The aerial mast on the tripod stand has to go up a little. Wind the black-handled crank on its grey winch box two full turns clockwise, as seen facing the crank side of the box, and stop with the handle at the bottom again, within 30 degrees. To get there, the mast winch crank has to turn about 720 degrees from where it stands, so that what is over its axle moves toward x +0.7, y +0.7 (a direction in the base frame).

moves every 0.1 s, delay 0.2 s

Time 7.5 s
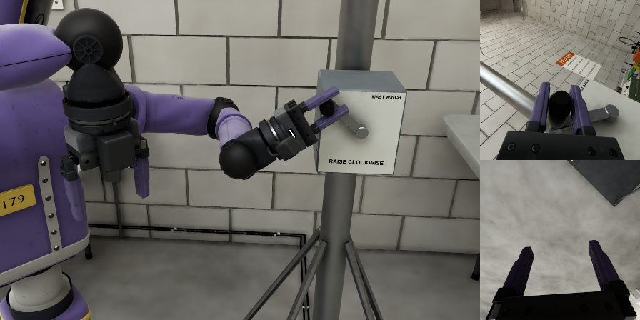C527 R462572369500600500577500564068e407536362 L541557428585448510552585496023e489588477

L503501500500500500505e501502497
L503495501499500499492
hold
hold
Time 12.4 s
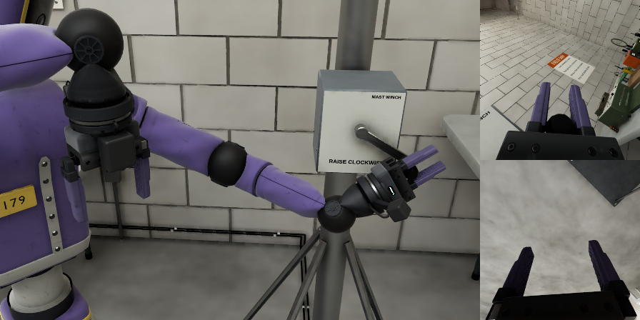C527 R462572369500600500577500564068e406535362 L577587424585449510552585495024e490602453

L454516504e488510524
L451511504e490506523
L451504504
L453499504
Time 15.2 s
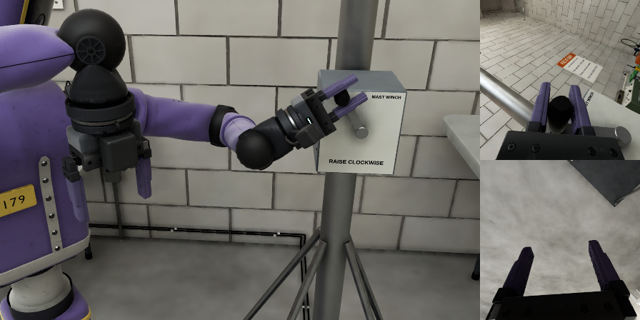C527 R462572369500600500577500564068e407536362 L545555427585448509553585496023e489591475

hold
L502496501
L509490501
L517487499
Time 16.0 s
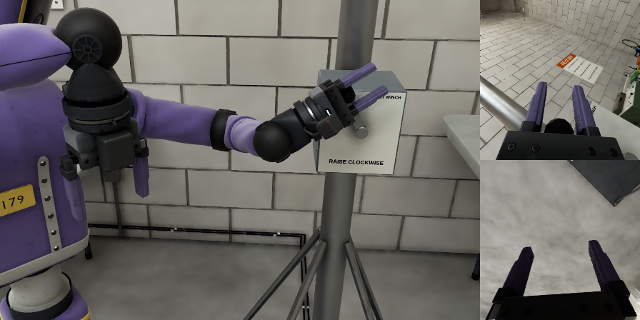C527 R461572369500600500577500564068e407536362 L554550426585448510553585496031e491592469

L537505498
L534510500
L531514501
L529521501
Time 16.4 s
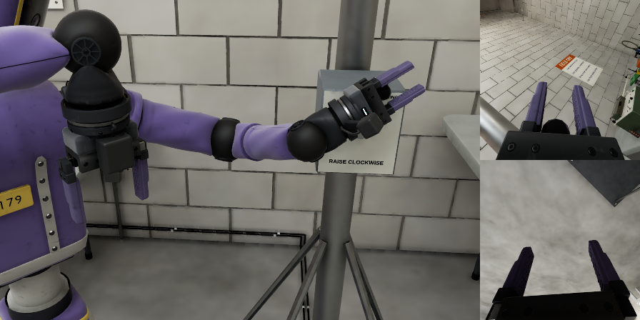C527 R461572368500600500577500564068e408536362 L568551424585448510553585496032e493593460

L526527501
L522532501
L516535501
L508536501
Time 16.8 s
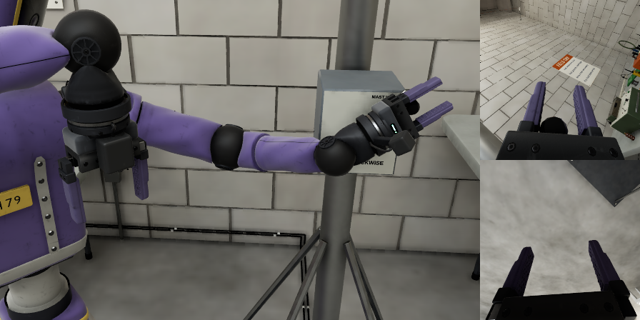C527 R462572369500600500577500564068e408536362 L579559424585449510552585496034e494593452

L501537501
L496538501
L492539501
L490534501
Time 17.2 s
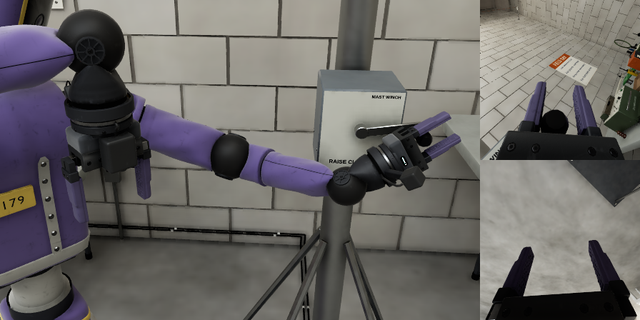C527 R462572369500600500577500564068e407536362 L582574424585448510552585495033e493596448

L489527501
L493513500
L499495500e502495500
L502487500
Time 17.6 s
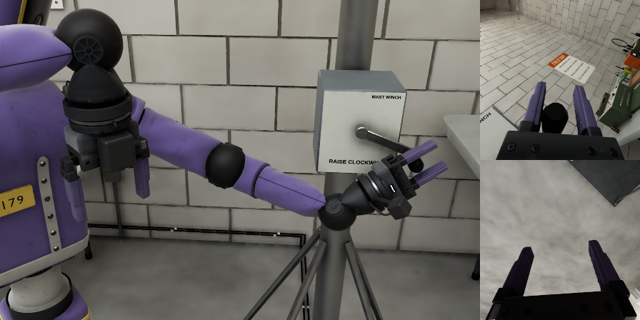C527 R461572369500600500577500564068e407536362 L579583424585448510552585495033e491600448

hold
hold
L494496500
hold
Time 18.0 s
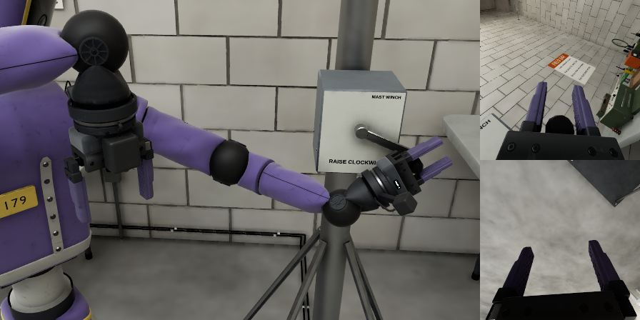C527 R462572369500600500577500564068e407536362 L581580424585448510553585496031e492598449

hold
hold
hold
L495499501
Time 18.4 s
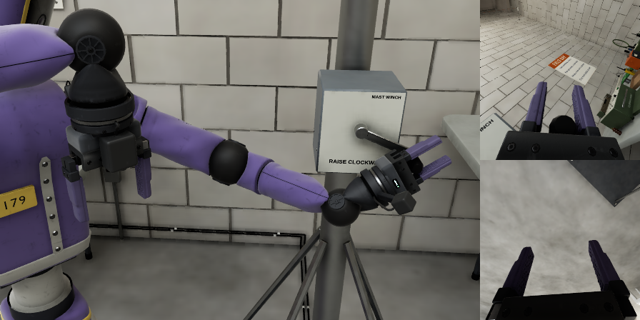C527 R462572369500600500577500564068e407536362 L581580424585448510553585496031e492598449

hold
hold
hold
L497498501500500500487
hold
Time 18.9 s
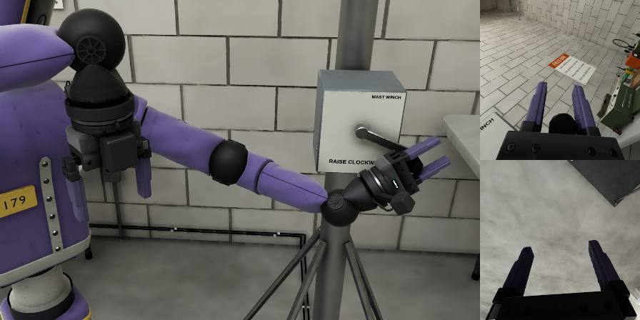C527 R462572369500600500577500564068e407536362 L580580424585448510553585496031e492598450

hold
hold
L494502501
L491512502500500500492
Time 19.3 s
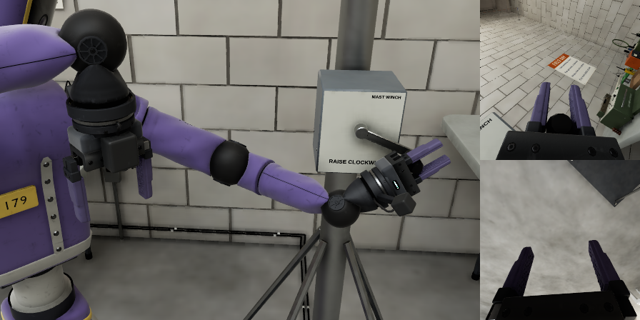C527 R462572369500600500577500564068e406536362 L581581424585448509553585496023e492598450

L483523502
L475528503
L468526503
L462523504
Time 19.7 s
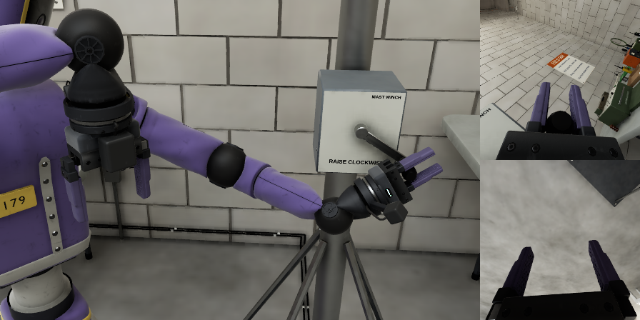C527 R462572369500600500577500564068e406536362 L576587424585449510552586495024e490602453

L459518504
L458512504
L459507504e491505517
L466503503e494502512
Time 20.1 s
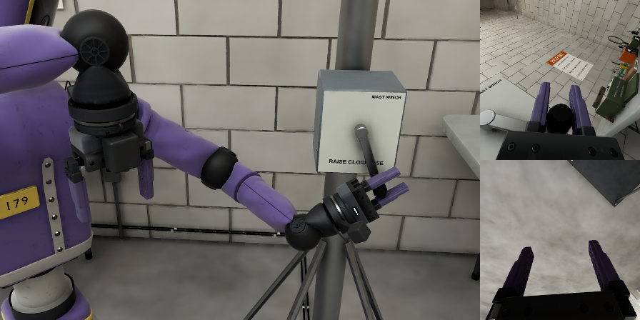C527 R463572369500600500577500564068e406535362 L562595426585449510552585496024e484608464

L476501503
L485500502
hold
hold
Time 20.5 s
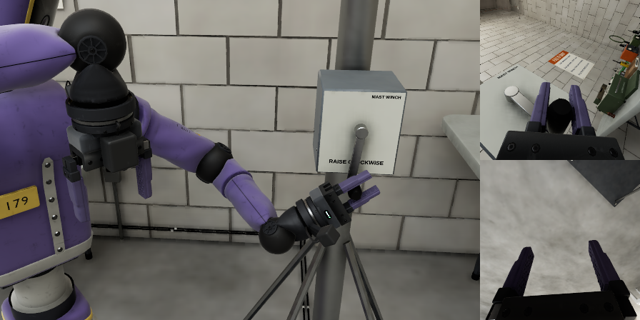C527 R462572369500600500577500564068e406535361 L554596426585448510552585496024e483608468

hold
L494499501500500500531
L496499501
L494500501
L490503500
L486509497
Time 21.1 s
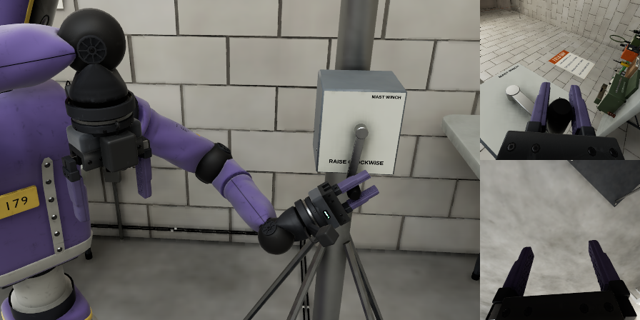C527 R462572369500600500577500564068e406535362 L554596427585448510553585496032e482608468

L479513493
L470517489
L464519486
L467517486
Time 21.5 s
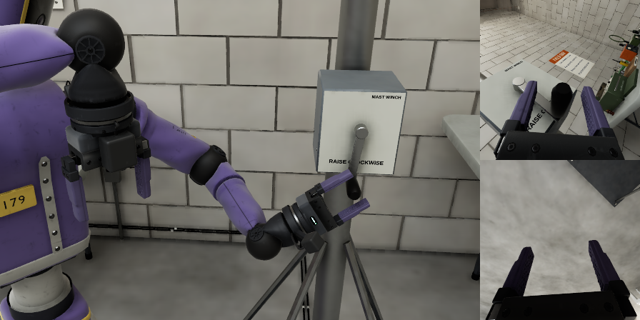C527 R462572369500600500577500564068e407536362 L546601425585448510552585496054e479612468

L474513488
L485507493e497505493
hold
hold
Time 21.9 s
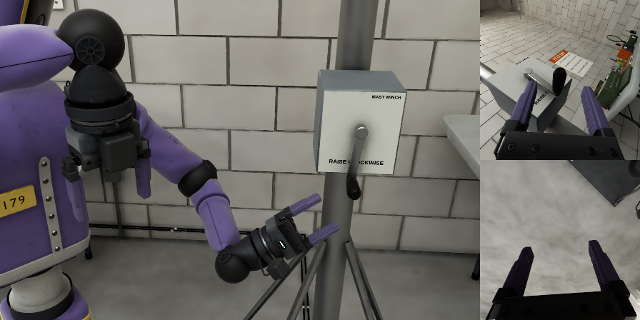C527 R462572369500600500577500564068e407536362 L534608419585448510552585496054e475617465

hold
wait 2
L499499500
L499499499
hold
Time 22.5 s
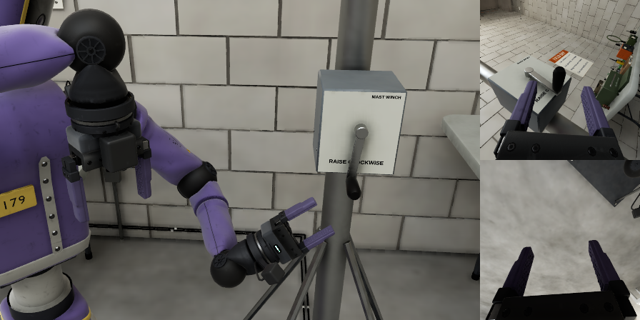C527 R462572369500600500577500564068e407536362 L534608419585448510552585496054e475617465

hold
L499499501
hold
hold
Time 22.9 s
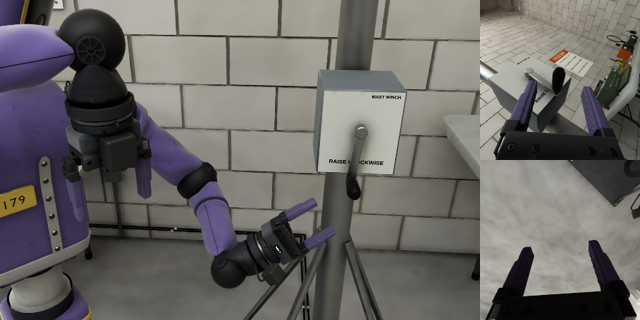C527 R462572369500600500577500564068e407536362 L534608419585448510552585496054e475617465

hold
hold
hold
hold
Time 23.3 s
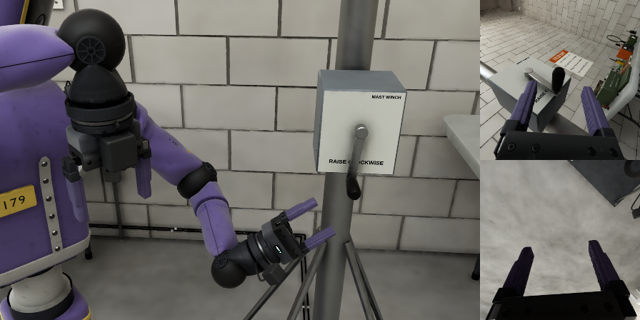C527 R462572369500600500577500564068e407536362 L534608419585448510552585496054e475617465

hold
hold
hold
hold
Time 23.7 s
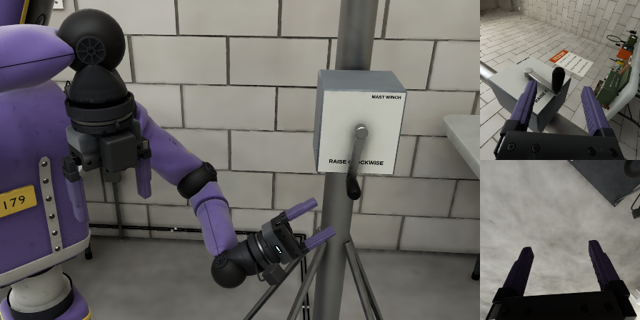C527 R462572369500600500577500564068e407536362 L534608419585448510552585496054e475617465

done
